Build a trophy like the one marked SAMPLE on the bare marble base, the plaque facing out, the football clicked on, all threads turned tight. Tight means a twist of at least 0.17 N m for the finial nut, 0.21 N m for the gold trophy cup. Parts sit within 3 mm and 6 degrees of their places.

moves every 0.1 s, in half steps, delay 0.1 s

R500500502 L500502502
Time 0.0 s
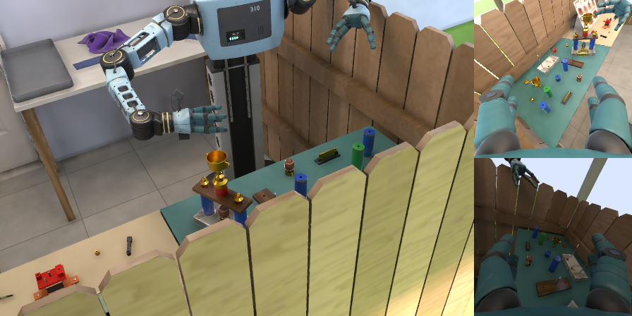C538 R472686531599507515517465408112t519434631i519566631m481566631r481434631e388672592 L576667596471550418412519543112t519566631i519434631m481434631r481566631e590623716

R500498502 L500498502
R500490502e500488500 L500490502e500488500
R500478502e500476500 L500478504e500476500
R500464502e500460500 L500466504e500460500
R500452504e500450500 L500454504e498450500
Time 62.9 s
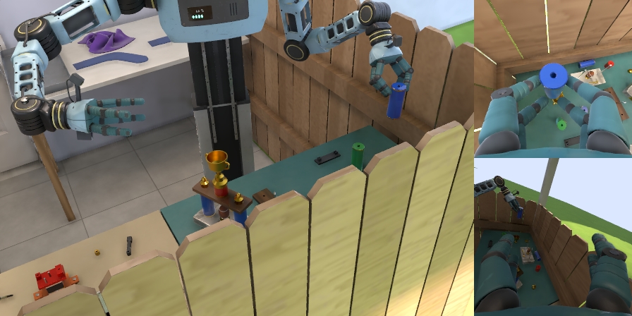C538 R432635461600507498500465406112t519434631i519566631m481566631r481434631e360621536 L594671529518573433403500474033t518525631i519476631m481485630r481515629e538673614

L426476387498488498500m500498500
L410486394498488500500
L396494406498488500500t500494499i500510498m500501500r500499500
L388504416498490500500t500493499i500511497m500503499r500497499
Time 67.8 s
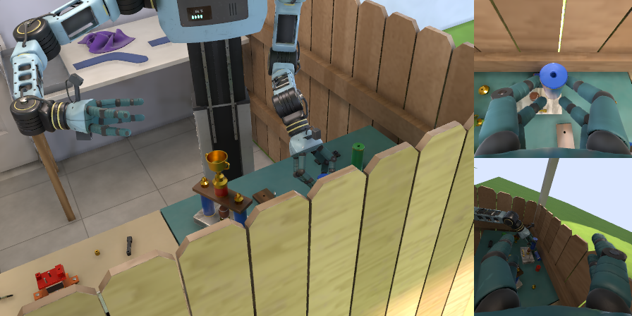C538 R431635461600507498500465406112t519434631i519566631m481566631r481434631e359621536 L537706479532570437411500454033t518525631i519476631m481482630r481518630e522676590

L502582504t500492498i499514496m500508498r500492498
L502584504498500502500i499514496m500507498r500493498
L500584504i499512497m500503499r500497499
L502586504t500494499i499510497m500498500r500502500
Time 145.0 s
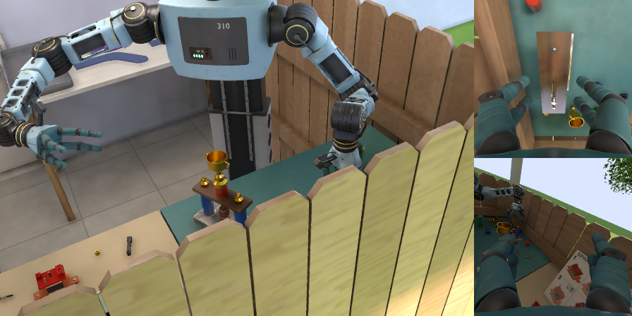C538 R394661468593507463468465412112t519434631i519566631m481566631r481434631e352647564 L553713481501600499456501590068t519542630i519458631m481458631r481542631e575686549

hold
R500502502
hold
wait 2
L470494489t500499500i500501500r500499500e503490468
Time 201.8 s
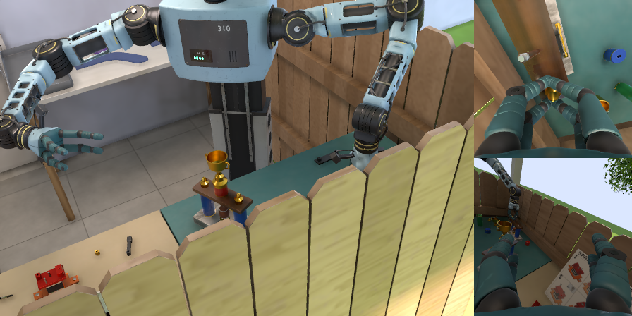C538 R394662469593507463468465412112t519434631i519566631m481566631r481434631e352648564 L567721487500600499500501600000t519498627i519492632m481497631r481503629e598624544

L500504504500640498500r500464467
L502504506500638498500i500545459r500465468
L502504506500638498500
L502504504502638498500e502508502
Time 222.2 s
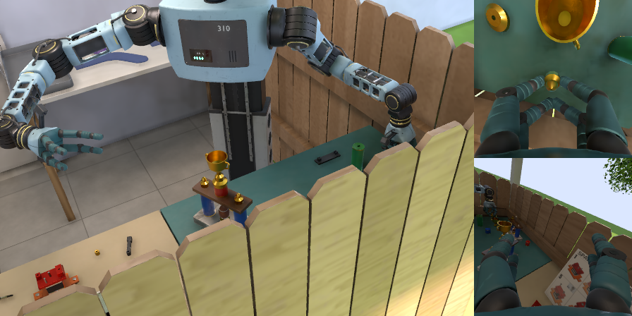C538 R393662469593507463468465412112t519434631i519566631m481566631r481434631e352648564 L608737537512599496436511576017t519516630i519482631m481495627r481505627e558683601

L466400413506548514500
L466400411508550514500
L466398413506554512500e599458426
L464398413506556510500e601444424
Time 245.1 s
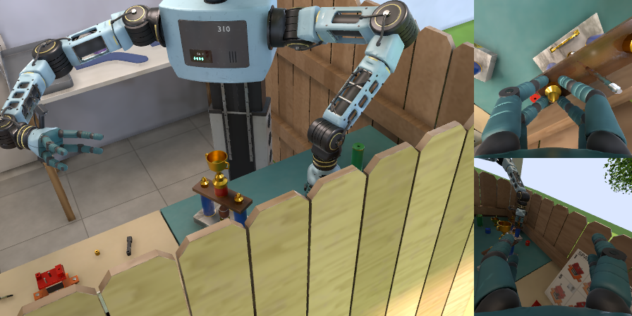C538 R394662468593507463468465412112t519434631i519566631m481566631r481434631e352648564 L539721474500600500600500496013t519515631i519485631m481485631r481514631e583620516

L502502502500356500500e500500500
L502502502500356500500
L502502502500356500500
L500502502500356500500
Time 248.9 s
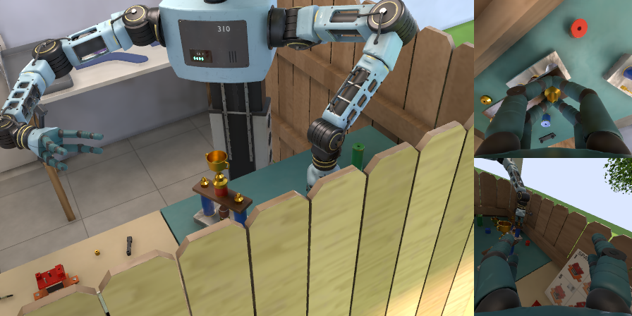C538 R394662469593507463468465412112t519434631i519566631m481566631r481434631e352648564 L539721474500600500402500522000t519504629i519495631m481495631r481504630e581618515

L500500500500638502500
L500500500500638502500
L500502500500638500500
L500502500500638500500
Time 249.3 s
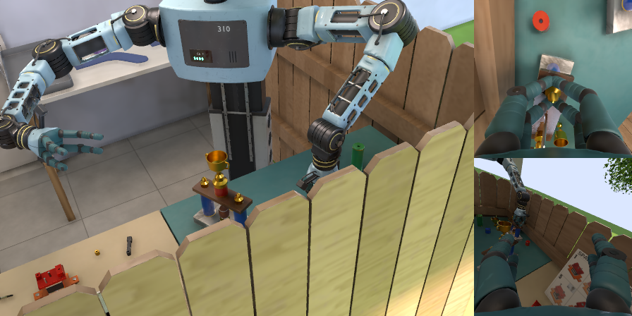C538 R394662468593507463468465412112t519434631i519566631m481566631r481434631e352648564 L539721474500600500446500584000t519504629i519495631m481495630r481504630e582619516

L500500502500638500500
L500500502500638500500m500540462r500461463
L500502504500638500500m500540462
L500502502500638500500
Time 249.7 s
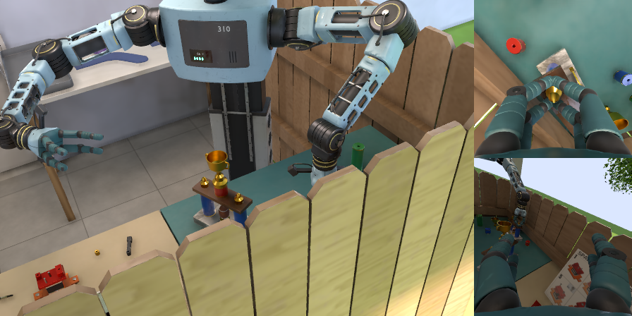C538 R394662468593507463468465412112t519434631i519566631m481566631r481434631e352648564 L539721474500600500521500598000t519503629i519495631m481497630r481503630e583619516

L500502502500638500500
L500502502500638500500
L500502502500638500500
L500502502500638500500t499474481i500541462
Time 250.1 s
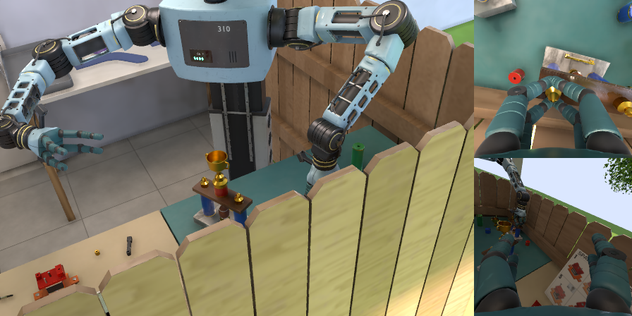C538 R394662468593507463468465412112t519434631i519566631m481566631r481434631e352648564 L539721474500600500584500555000t519501628i519496630m481496631r481504630e583620516

L502502502500638500500
L502502502500638500500i500542461r500459462
L502502500500638500500
L502502500500640500500
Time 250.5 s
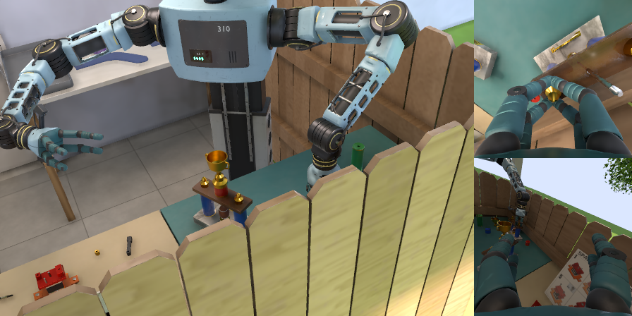C538 R393662468593507463468465412112t519434631i519566631m481566631r481434631e352648564 L539721474500600500598500480000t519501628i519494631m481495631r481504630e583620516

L502502500500640500500i500543460
L502502500500638500500
L500502500500638500500
L500502502498638500500
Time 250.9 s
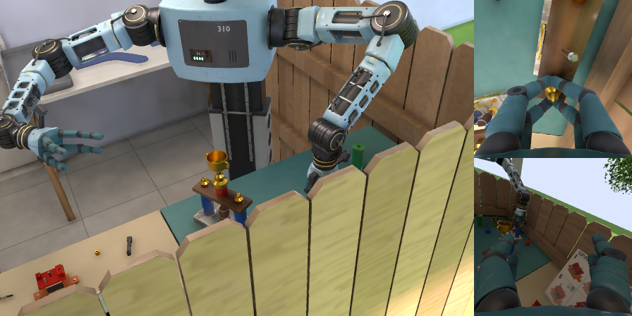C538 R393662469593507463468465412112t519434631i519566631m481566631r481434631e352648564 L539721474500600500555501417000t519501628i519493632m481495631r481504630e583621516

L500502502498638500500
L500502502498638500500
L502502500500638500500
L500502500500616500500
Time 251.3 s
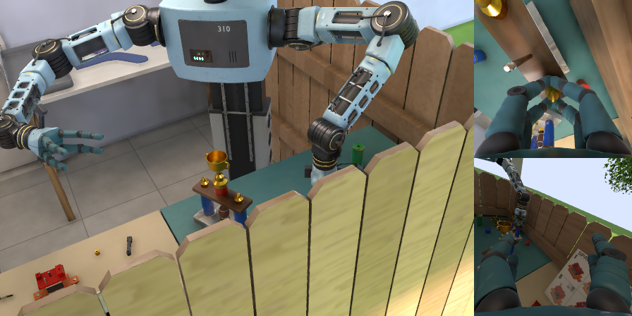C538 R394662468593507463468465412112t519434631i519566631m481566631r481434631e352648564 L539720474500600500481500402000t519501628i519493632m481495631r481504630e584621516

L500502500500574500500
hold
hold
hold
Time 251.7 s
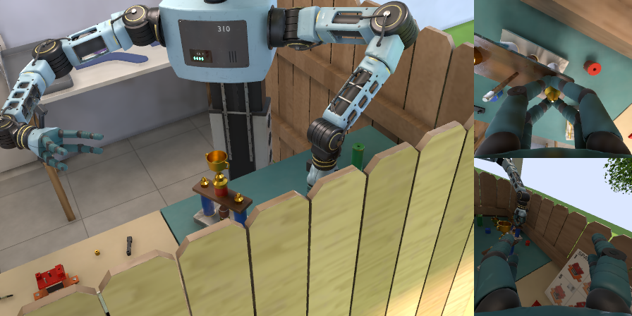C538 R394662468593507463468465412112t519434631i519566631m481566631r481434631e352648564 L539720474500600500435500424000t519501628i519493632m481495631r481504630e583621516

hold
L502504500500484500500i500543460r500459463
L502504502500464500500t500482488i500535472m500533474r500468475
L502504502500428500500t500499498i500513491m500511492r500490493
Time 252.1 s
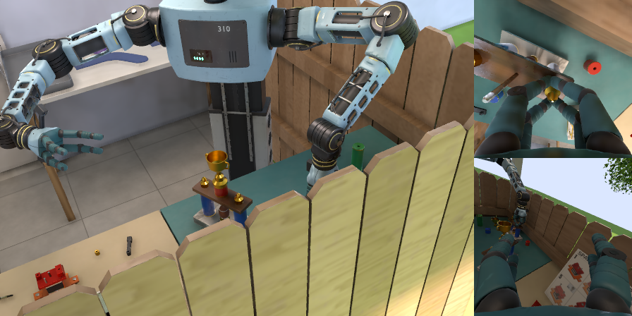C538 R394662468593507463468465412112t519434631i519566631m481566631r481434631e352648564 L539721474500600500436500423000t519501628i519493632m481495631r481504630e583621516

L502504502500394500500t500511502i500494498m500493499r500508500e504502504
L500502502498370500500t500513503i500491500m500491500r500510501
L500502502498360500500t500511503i500489502
L500500502500358500500
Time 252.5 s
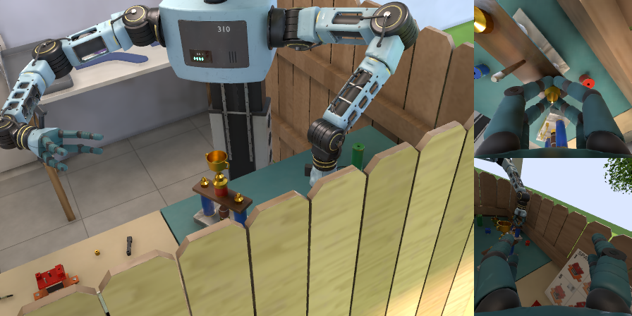C538 R394662468593507463468465412112t519434631i519566631m481566631r481434631e352648564 L539721474500600500481500402002t519510630i519491630m481490630r481509630e584621516

L500502502500356500500i500497501r500503501
L500502502500356500500
L500502502500356500500
L502502502500356500500
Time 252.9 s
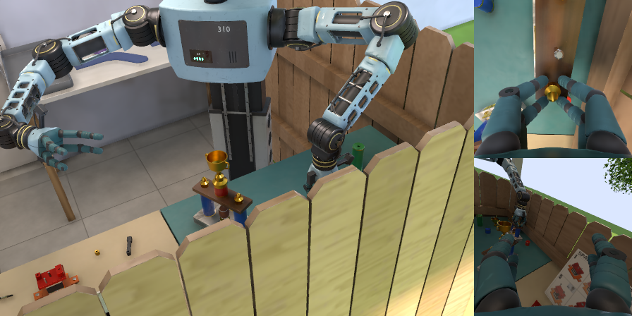C538 R393662468593507463468465412112t519434631i519566631m481566631r481434631e352648564 L539721474500600500558500418013t519515631i519485631m481486631r481514631e583621516

L502502502500356500500
L502502502500354500500
L500502502500354500500r500502500
L500502502500356500500
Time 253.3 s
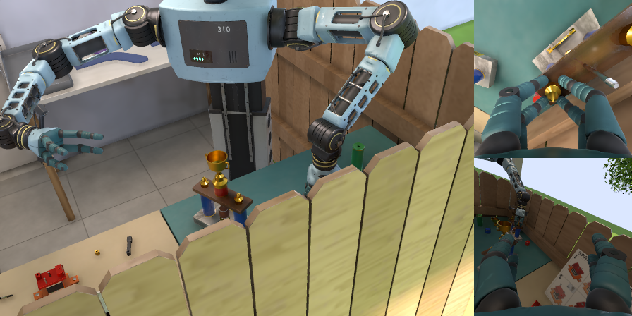C538 R394662468593507463468465412112t519434631i519566631m481566631r481434631e352648564 L539721474500600500599500486013t519515631i519485631m481486631r481514631e583620516

L500502502498356500500e500500500
L500502502498356500500r500501500
L500502502498356500500r500499500
L500502502500356502500
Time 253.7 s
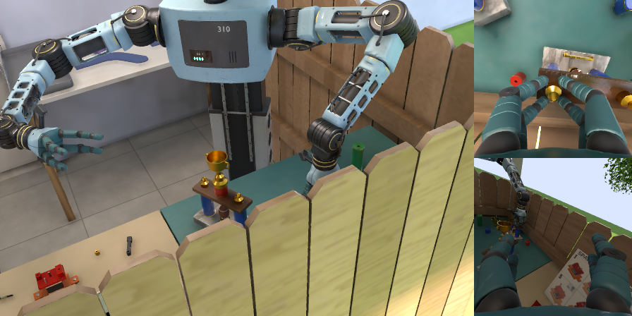C538 R394662468593507463468465412112t519434631i519566631m481566631r481434631e352648564 L539721474500600500578500563013t519515631i519485631m481486631r481516631e583620516

L502502502500356500500
L502502502500356500500
L502502502500356500500
L500502502500356500500
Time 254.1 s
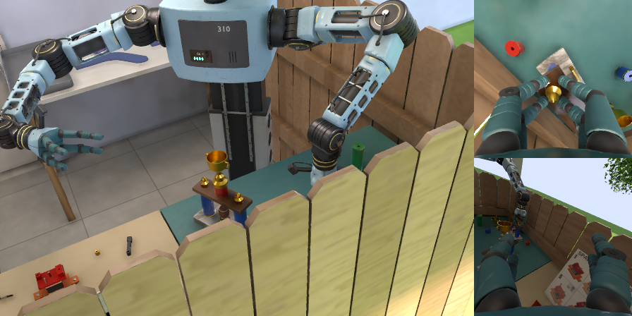C538 R394662468593507463468465412112t519434631i519566631m481566631r481434631e352648564 L539721474500600500507500600013t519515631i519486631m481486631r481515631e583619516

L500502502500356500500
L500502502498354500500
L500502502498354500500
L500502502500356500500
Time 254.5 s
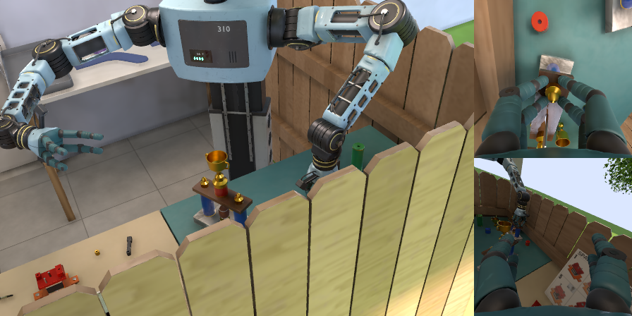C538 R394662468593507463468465412112t519434631i519566631m481566631r481434631e352648564 L539721474500600500432500573013t519515631i519486631m481486631r481515631e582619516

L502502502500356500500
L502502502500356500500e500498500
L502502502500362500500
L500502502500400500500
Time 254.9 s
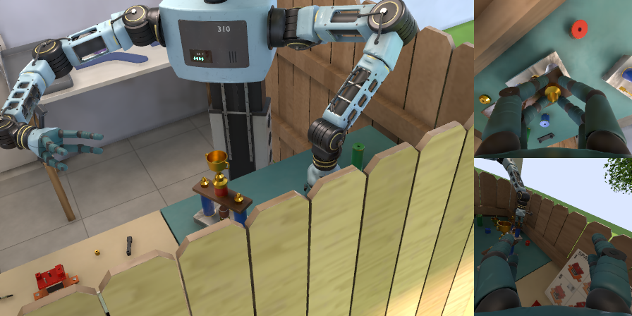C538 R394662468593507463468465412112t519434631i519566631m481566631r481434631e352648564 L539721474500600500400500501013t519515631i519486631m481486631r481514631e582618515

hold
hold
hold
hold
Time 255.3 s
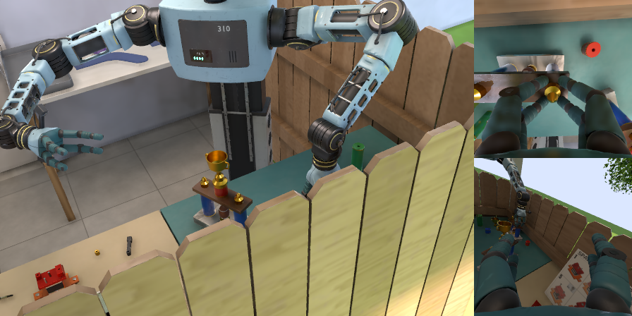C538 R394662468593507463468465412112t519434631i519566631m481566631r481434631e352648564 L539721474500600500409500458013t519515631i519486631m481486631r481514631e582618515

hold
Lt500495500i500505500m500504500r500495500
hold
Lt500495500i500505500m500504500r500495500
Lt500495500i500505500m500504500r500495500
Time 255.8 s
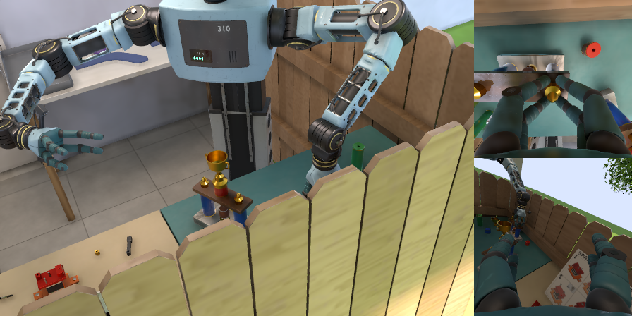C538 R394662468593507463468465412112t519434631i519566631m481566631r481434631e352648564 L539721474500600500409500458005t519511631i519489631m481489631r481511631e582618515

Lt500495500i500505500m500504500r500495500
Lt500495500i500505500m500504500r500495500
Lm500505500
Lt500493497i500511495m500510496r500489495
Lt500480488i500530481m500529482r500471481
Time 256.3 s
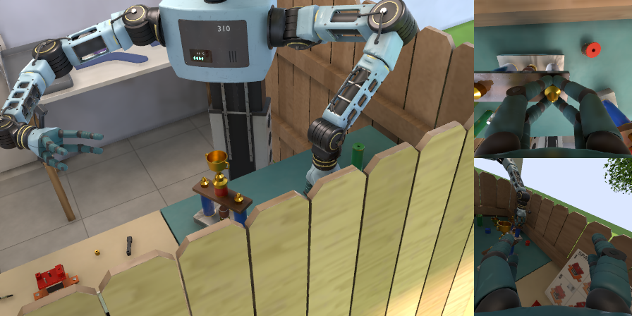C538 R394662468593507463468465412112t519434631i519566631m481566631r481434631e352648564 L539720474500600500409500458000t519506632i519493632m481492632r481506632e582618515

Lt500471480i500541466m500540467r500460466
L502502500500522500500t500469477i500543460m500542461r500458460
L502502502500564500500i500543460
L502502502500602500500t499471478m500541462
L500502500500626500500
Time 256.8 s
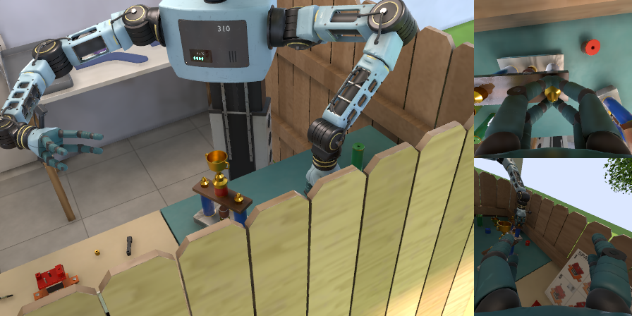C538 R393662468593507463468465412112t519434631i519566631m481566631r481434631e352648564 L539721474500600500405500469000t519503630i519494631m481495630r481504631e582618515

L500502500500636500500
L500502500500638500500
L500502500500638500500
L500502500500638500500
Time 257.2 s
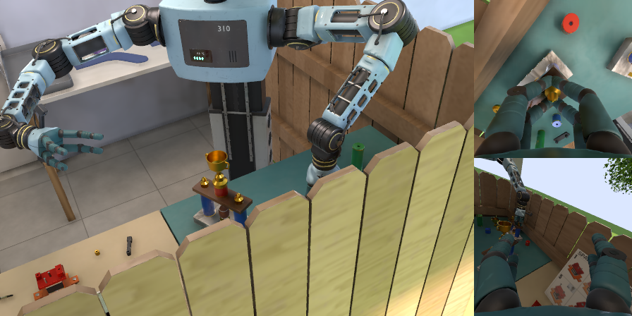C538 R394662469593507463468465412112t519434631i519566631m481566631r481434631e352648564 L539721474500600500409500541000t519503630i519494631m481495630r481504631e582619515

L500502500500638502500
L500502500500638502500
L500502500500638500500
L500502502500638500500
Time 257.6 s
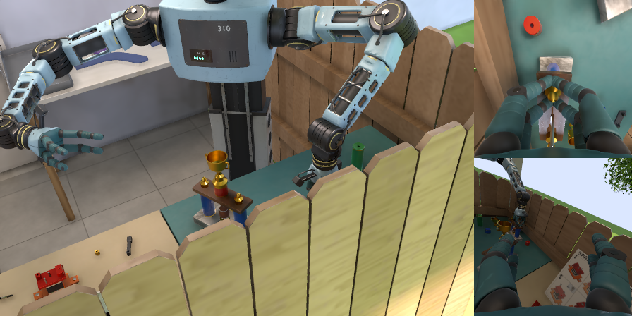C538 R394662468593507463468465412112t519434631i519566631m481566631r481434631e352648564 L539721474500600500463500593000t519503630i519494631m481495630r481504631e583619516

L500502502500638500500
L500502504500638500500m500539464r500460462
L500502502500640500500
L502502502500640498500r500459461
